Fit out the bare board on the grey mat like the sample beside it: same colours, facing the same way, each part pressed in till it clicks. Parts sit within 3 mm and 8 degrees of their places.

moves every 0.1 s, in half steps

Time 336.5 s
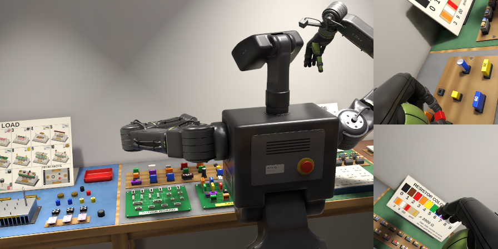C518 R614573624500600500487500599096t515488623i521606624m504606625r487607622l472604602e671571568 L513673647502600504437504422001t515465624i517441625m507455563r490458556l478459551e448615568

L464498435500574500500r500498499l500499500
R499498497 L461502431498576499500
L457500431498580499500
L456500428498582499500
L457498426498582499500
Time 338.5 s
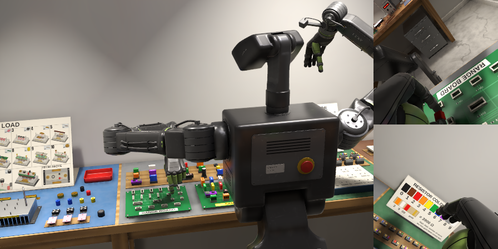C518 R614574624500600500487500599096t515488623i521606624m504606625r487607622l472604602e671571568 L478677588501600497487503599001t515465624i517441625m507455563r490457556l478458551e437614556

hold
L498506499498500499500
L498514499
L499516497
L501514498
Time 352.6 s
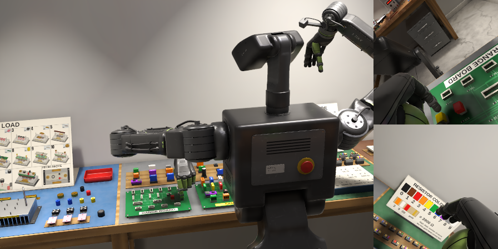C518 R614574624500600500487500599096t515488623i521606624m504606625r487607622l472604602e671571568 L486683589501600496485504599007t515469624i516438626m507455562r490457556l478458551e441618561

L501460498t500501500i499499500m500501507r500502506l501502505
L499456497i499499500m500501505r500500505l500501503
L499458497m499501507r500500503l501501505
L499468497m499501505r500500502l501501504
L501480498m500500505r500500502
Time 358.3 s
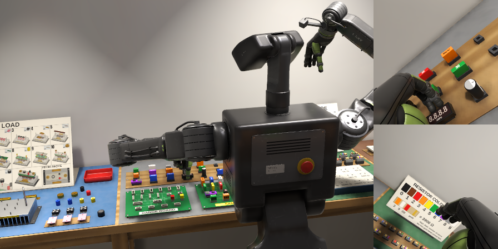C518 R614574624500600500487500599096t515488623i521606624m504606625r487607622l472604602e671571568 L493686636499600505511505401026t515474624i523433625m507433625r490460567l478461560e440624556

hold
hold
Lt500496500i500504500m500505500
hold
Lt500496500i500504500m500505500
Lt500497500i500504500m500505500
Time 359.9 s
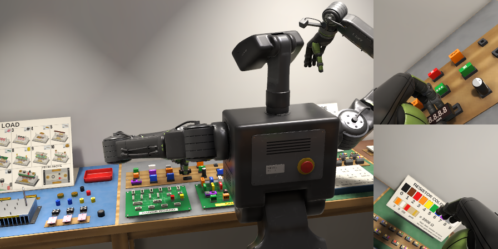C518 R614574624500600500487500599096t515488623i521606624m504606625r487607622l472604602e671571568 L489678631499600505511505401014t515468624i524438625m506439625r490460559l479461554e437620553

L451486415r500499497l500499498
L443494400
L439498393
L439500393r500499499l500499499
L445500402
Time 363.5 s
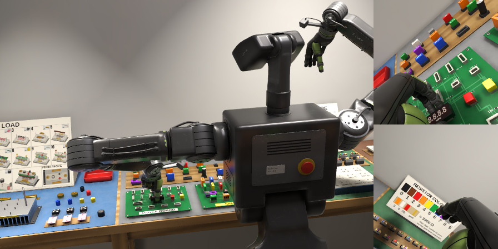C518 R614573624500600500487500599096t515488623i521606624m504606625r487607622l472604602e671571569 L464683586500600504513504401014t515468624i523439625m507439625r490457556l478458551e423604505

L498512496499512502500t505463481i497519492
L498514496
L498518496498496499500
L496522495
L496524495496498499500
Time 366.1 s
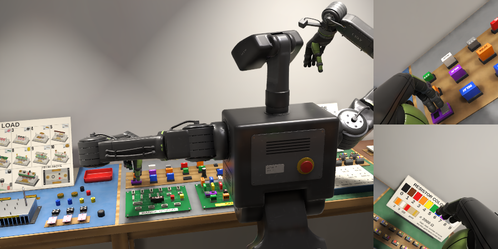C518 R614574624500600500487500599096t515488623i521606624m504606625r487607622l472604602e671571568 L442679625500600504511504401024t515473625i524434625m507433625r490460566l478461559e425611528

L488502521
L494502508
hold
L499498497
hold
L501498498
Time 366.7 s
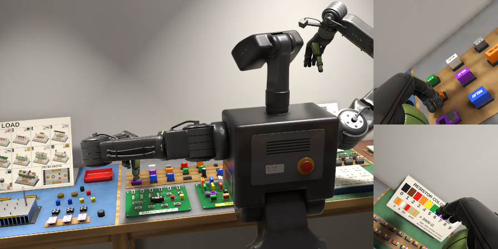C518 R614573624500600500487500599096t515488623i521606624m504606625r487607622l472604602e671571568 L439679630499600504511504401024t515473625i524434625m507433625r490460566l478461559e426612531

L500508500501500498500
L498518499
L498522499
L501520498
L504516498
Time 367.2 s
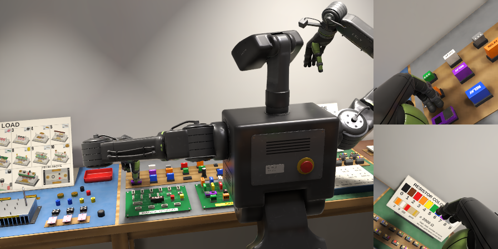C518 R614573624500600500487500599096t515488623i521606624m504606625r487607622l472604602e671571568 L439683630500600505511505401024t515473625i524434625m507433625r490460566l478461559e426614532

L501512498
hold
hold
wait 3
L502496497
hold
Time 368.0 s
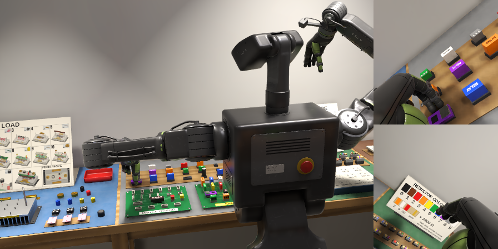C518 R614573624500600500487500599096t515488623i521606624m504606625r487607622l472604602e671571568 L439686630500600505511505401024t515473625i524434625m507433625r490460566l478461559e426614532

hold
hold
Lt500495500i500504501m500504501
hold
Lt500495500i500505500m500505500
Lt499500500i500508500m500506500
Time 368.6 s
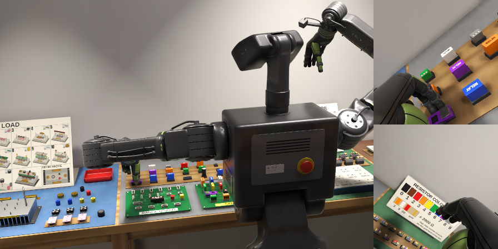C518 R614573624500600500487500599096t515488623i521606624m504606625r487607622l472604602e671571568 L439686630500600505511505401018t515470625i524437626m507437626r490460566l478461559e426614532

Lt500494498i499505498m500503498
Lt501484495i498508497m499506497r500500497l500500498
Lt503475491i498511495m499509495l501500497
Lt503475491i498512496m499510496r500500497
L501492498m499511496r500500497l501499498
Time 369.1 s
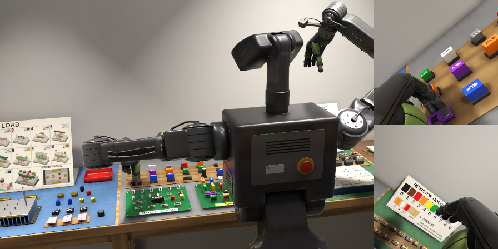C518 R614573624500600500487500599096t515488623i521606624m504606625r487607622l472604602e671571568 L439686630500600505511505401014t515468624i524438626m506438625r490460563l479461557e426614532

L501484498i498513495m499511495r500500497l501500498
L502476494500508500500r500500497l500500498
L503472488500522500500m500511495r500500497l500500498
L504474479500538500500
L504482472500550500500i498512496r500499497l500499498
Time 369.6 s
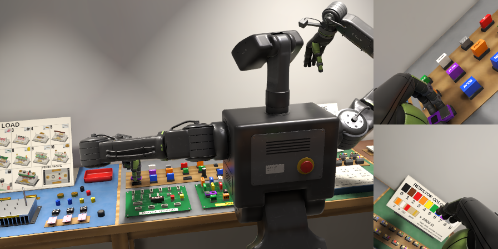C518 R614573624500600500487500599096t515488623i521606624m504606625r487607622l472604602e671571568 L439680626501600504491505401014t515468624i524439625m506439625r490460559l479460554e425612529

L505486470500558500500
L506492468500562500500
L508494467500564500500r500499499l500499498
L507494464503570499500
L508494462503578499500
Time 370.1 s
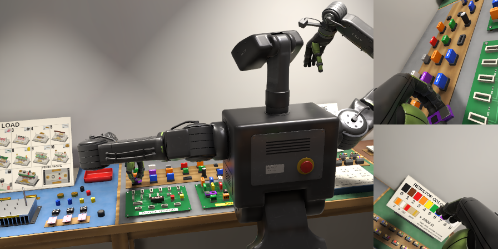C518 R614573624500600500487500599096t515488623i521606624m504606625r487607622l472604602e671571568 L440679618503600504436505424014t515468624i524439625m506439625r490458557l478458551e425613526

L509496461502580501500r499499499e506506530
L508498459500580500500
L508496459500580500500
L508498459500580500500
L508498459501580503500
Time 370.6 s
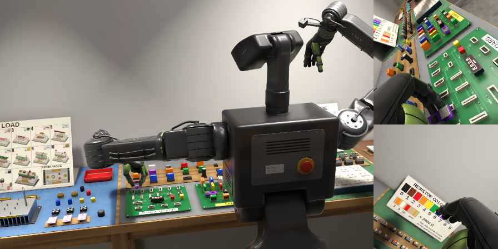C518 R614573624500600500487500599096t515488623i521606624m504606625r487607622l472604602e671571568 L442679607505600502401506489014t515468624i524439625m506439625r490458556l478458551e427615535

L508498459501578503500
L506498458499578502500
L506498458499580502500
L506500458501580503500e508494527
L508500459501578503500
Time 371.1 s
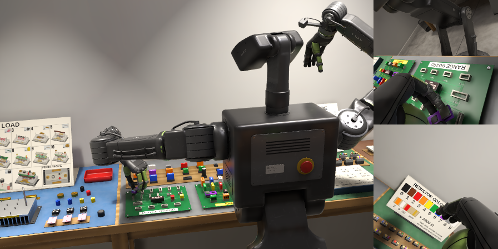C518 R614573624500600500487500599096t515488623i521606624m504606625r487607622l472604602e671571568 L443679596505600499420504559014t515468624i524439625m506439625r490458556l478458551e430616542

L506498461499576502500
L505498463499576502500
L506498466499568502500
L505498470499558502500
L505498474499546502500
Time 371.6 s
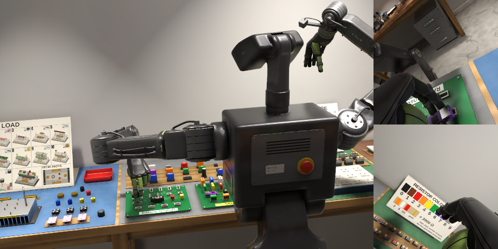C518 R614573624500600500487500599096t515488623i521606624m504606625r487607622l472604602e671571568 L445679587503600497471504596014t515468624i524439625m506439625r490458556l478458551e430615543

L503498481500536500500
L502500487500524500500e498490499
L501500491500514500500e499486502
L501498496500506500500
L502498497
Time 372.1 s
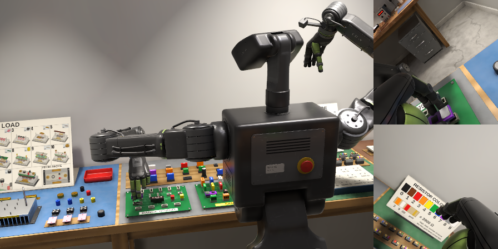C518 R614574624500600500487500599096t515488623i521606624m504606625r487607622l472604602e671570568 L445679584502600496487504599014t515468624i524439625m506439625r490458556l478458551e430613542

hold
hold
L501506498501502503500
L501514498502502504500
L501514498
L499510497
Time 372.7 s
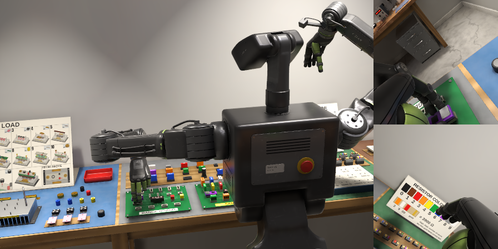C518 R614573624500600500487500599096t515488623i521606624m504606625r487607622l472604602e671570568 L445681584500600497488503599014t515468624i524439625m506439625r490458556l478458551e430614542

L499508497
L499508497t503475490m499510496r500499500
L501510498
L499512497
L498512499
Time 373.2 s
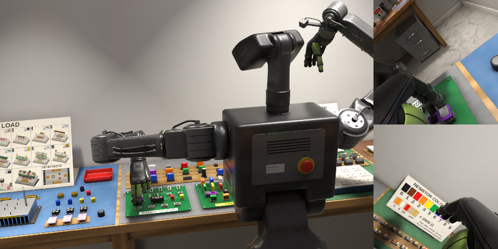C518 R614573624500600500487500599096t515488623i521606624m504606625r487607622l472604602e671570568 L445683584500600497488503599014t515468624i524439625m506438625r490457556l478458551e430615543

hold
hold
L499510497500496500500t503472488i497516494m500513494
L499510497500494500500t505463481i496521491m500518491
L498510499500504500500t505461480i496522491
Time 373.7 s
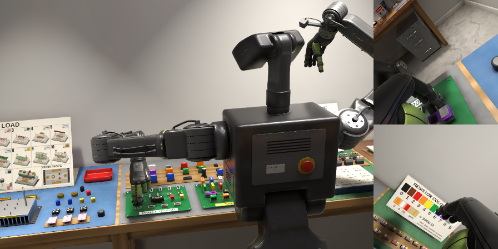C518 R614574624500600500487500599096t515488623i521606624m504606625r487607622l472604602e671570568 L445683584500600497486503599014t515467624i524438625m506438625r490457556l478458551e430615543

L498510499500512500500
L499514497500506500500
L499518497500496500500
L499520497
L499522497
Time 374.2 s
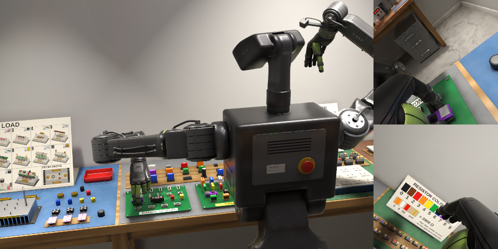C518 R615574624500600500487500599096t515488623i521606624m504606625r487607622l472604602e671570568 L445684584500600497488503599013t515467624i522439625m509438624r490457556l478458551e430615543

L499522497
L499522497498500499500
hold
hold
L501518498500496500500
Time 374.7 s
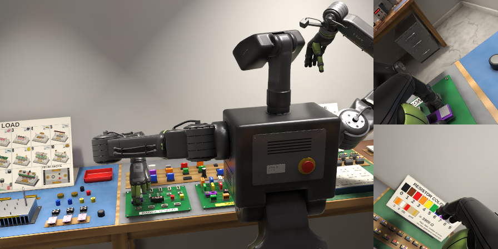C518 R615574624500600500487500599096t515488623i521606624m504606625r487607622l472604602e671570568 L445684584500600497488503599013t515467624i522438625m509438624r490457556l478458551e430615543

L501514498500492500500
L501514498500502500500
L501514498500514500500
L501516498498508499500
L501518498498496499500
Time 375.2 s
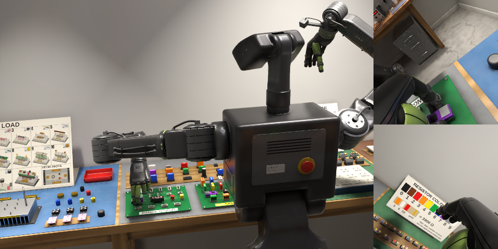C518 R615573624500600500487500599096t515488623i521606624m504606625r487607622l472604602e671570568 L445684585500600497490503599013t515467624i522438625m509438624r490457556l478458551e431616543

L501520498
L501522498
hold
L501522498
hold
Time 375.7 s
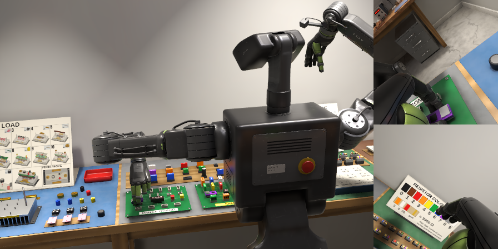C518 R615573624500600500487500599096t515488623i521606624m504606625r487607622l472604602e671570568 L445684585500600497488503599013t515467624i522438625m509438624r490457556l478458551e431616543

hold
L501518498500496500500
L503514499500494500500
L503514499501504498500
L501516498501514498500
L501518498500506500500
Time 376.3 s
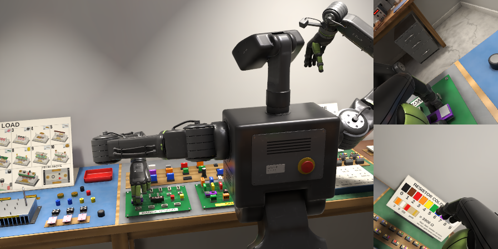C518 R614573624500600500487500599096t515488623i521606624m504606625r487607622l472604602e671570568 L445684585500600497490503600013t515466624i522438626m509438624r490457556l478458551e430616543

L501520498500496500500
hold
L501522498498498499500
hold
L501522498
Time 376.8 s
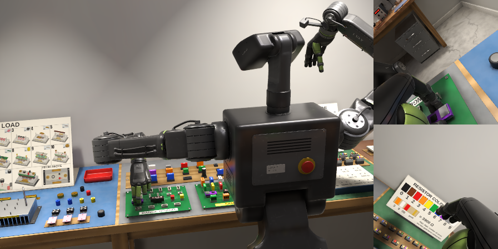C518 R615573624500600500487500599096t515488623i521606624m504606625r487607622l472604602e671570568 L445685585500600496488504599013t515467624i522438625m509438624r490457556l478458551e431616544

hold
hold
L501508498t502479492i500512496m498510496
L501500498t500499500i500501500m500501500
L501496498t500502500i499498500m500498500
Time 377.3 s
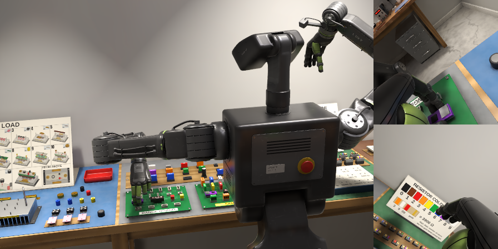C518 R614574624500600500487500599096t515488623i521606624m504606625r487607622l472604602e671570568 L445685585500600496488504599016t516468624i523437626m509437625r490457556l478458551e431616543

L501492498t500504500i499496500m501496500
L501488498i499496500
L501484498502500501500i500498500
L501478503502494501500t500502500m499500500r500500503l500501501
L501470510500484500500i501500499m499500500r500501504l501502505
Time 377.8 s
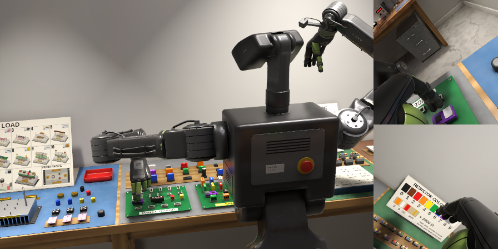C518 R614573624500600500487500599096t515488623i521606624m504606625r487607622l472604602e671570568 L445681585500600497485503599023t516472624i522434626m509434625r490457558l478459551e430615543

L498474525501466498500r500502507l500501504
L495484540501448498500m498500501r500501504l501501506e510494525
L493490551500434500500i501499500r500500503
L491494557500426500500r500500502l501501504
L492498559501422498500r500500502l500500502
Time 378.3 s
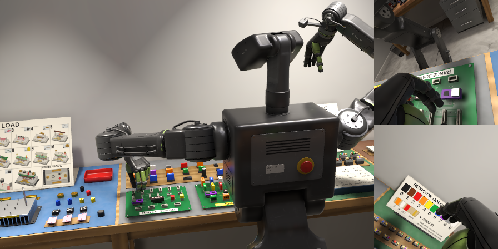C518 R614573624500600500487500599096t515488623i521606624m504606625r487607622l472604602e671571568 L443678597502600497439503579024t515473624i524433625m507433626r490459564l479461558e433615549

L492498559501420498500
L493498558500420500500r500501501
L493498558500420500500
L492498559501420498500r500501501e502502504
L492498559503422499500e496498495
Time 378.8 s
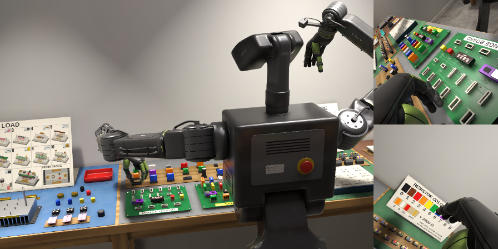C518 R614573624500600500487500599096t515488623i521606624m504606625r487607622l472604602e671571568 L441678616505600499400505507024t515473624i524433625m507434626r490460566l478461559e436617553

L491498561502420501500
L492498559502420501500
L492498559502420501500
L492498559500420500500
L494498560500420500500e491492485
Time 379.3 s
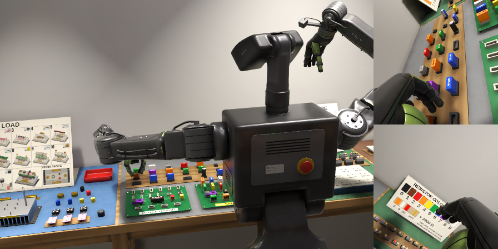C518 R614573624500600500487500599096t515488623i521606624m504606625r487607622l472604602e671571568 L438678633505600502423505436024t515473624i524433625m507434626r490460566l478461559e433617549

L494498560502420501500
L494498560501420503500
L495498559501422503500
L495496554503430502500
L498498547503440502500
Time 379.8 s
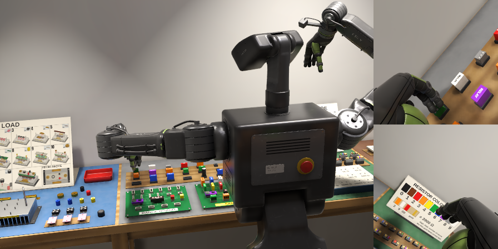C518 R614573624500600500487500599096t515488623i521606624m504606625r487607622l472604602e671571568 L436678649502600504483505401024t515473624i524433625m507434626r490460566l478461559e433614550

L497498537501450503500e514480533
L498498528501460503500
L500496519502472501500
L502498511500484500500
L501498503500492500500
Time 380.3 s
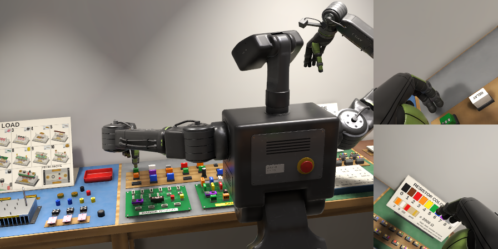C518 R614573624500600500487500599096t515488623i521606624m504606625r487607622l472604602e671571568 L435678656500600504511504401024t515473624i524433625m507434626r490460566l478461559e436611555

L501498498
hold
hold
L499506497t500501500m500501499
L499516497t500494499i500502500m500504499r500500499
L501522498t500499501m500501500r500500501
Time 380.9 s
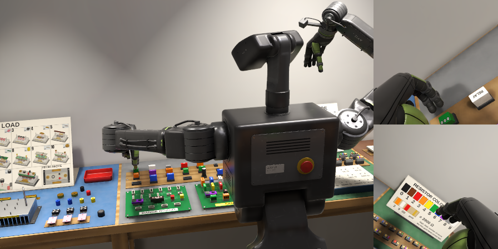C518 R614573624500600500487500599096t515488623i521606624m504606625r487607622l472604602e671571568 L435680656500600505512505401023t515472624i524433625m507435625r490460566l478461559e437612556

L501522498t500491498i499504499m500505498r500500499l501500499
L501516496t500502500i500499500m500499500r500500501l501500500
L501510496t500502501i500500501
hold
L501500498
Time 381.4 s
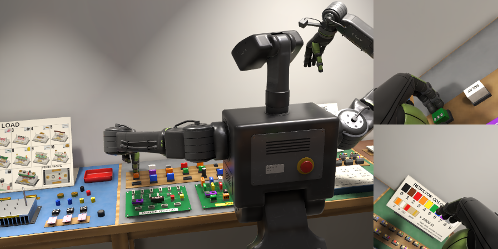C518 R614573624500600500487500599096t515488623i521606624m504606625r487607622l472604602e671571568 L435684655500600505512505401021t515471625i524435626m507435625r490460566l479461559e437614556

hold
hold
Lt500493500i500506500m500504501
hold
Lt500493499i500507499m500505500
Lt500499499i500502499m500506499
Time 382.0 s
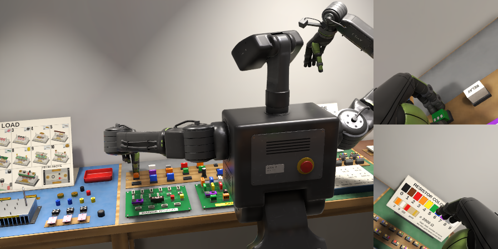C518 R614573624500600500487500599096t515488623i521606624m504606625r487607622l472604602e671571568 L435684656500600505512505401012t515467625i524440626m507438626r490460566l479461559e437614556

Lt500493498i499504499m500503499r500500499
Lt501484495i499508498m499506497r500500497l500500498
Lt502475491i498511496m499509495
Lt503475490i498512495m499510495r500500497l500500497
L501496498r500500497
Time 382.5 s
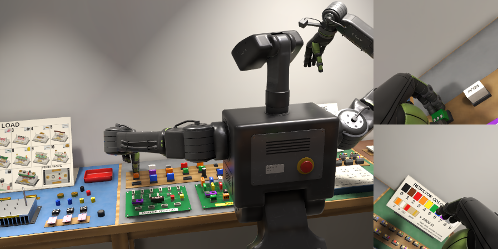C518 R614573624500600500487500599096t515488623i521606624m504606625r487607622l472604602e671571568 L435684656500600505512505401009t515465624i524441625m506440625r490460563l479461557e437614556

L501488498r500500497l501499498
L501478496500502500500r500500497l501499498
L502466487500512500500t503477491i498513496m500511495r500500497l500499498
L505460477500524500500
L508466462500540500500r500499497l500500498
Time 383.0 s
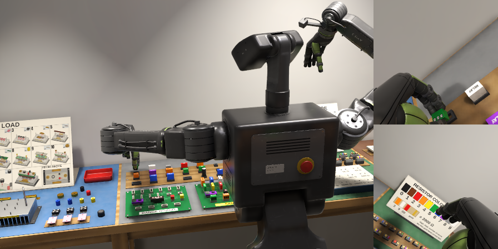C518 R614574624500600500487500599096t515488623i521606624m504606625r487607622l472604602e671571568 L436678653501600504503504400009t515465624i524441626m507440625r490460559l479459554e435612553

L508478448500556500500
L509490436500568500500l500499498
L512496431500576500500e488510471
L513498429501580498500r500499499l500499499e494506484
L512496427501582498500e498510492
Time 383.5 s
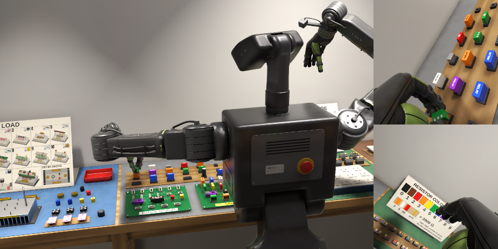C518 R614573624500600500487500599096t515488623i521606624m504606625r487607622l472604602e671571568 L438676637502600504443504418009t515465624i524441626m507440625r490459557l478458552e430613544

L512498427500582500500e502510504
L512500427498580499500r499498499
L512498427498580499500
L512498427498580499500
L512500427498582499500
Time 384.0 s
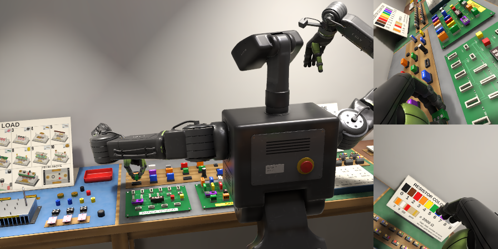C518 R614573624500600500487500599096t515488623i521606624m504606625r487607622l472604602e671571568 L440675619504600502404504472009t515465624i524441626m507440625r490457556l478458551e431615544

L512500427500580500500
L512500427499580502500e499490504
L511500426497580501500
L511498428497580501500
L512498427499580502500
